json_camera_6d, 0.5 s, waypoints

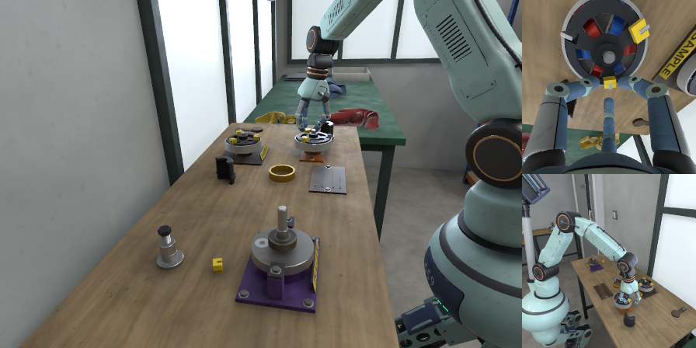R 148 -151 1007, -10 88 46, -95 -23 23, 34, tips 0 -25 147, 21 12 147, -23 13 147. Base. Camera 388, -3 -90 -44
{"arm": {"position": [0.148, -0.151, 1.007], "rotation": [-0.307, 0.410, -0.859, -0.946, -0.227, 0.230], "gripper": 0.034, "thumb": [0.000, -0.025, 0.147], "index": [0.021, 0.012, 0.147], "middle": [-0.023, 0.013, 0.147]}, "base": [0.000, 0.000, 0.000]}

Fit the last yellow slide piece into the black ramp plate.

{"arm": {"position": [0.140, -0.176, 0.978], "rotation": [-0.349, 0.415, -0.840, -0.932, -0.247, 0.265], "gripper": 0.034, "thumb": [0.000, -0.025, 0.146], "index": [0.021, 0.012, 0.147], "middle": [-0.023, 0.013, 0.147]}, "base": [0.000, 0.000, 0.000]}
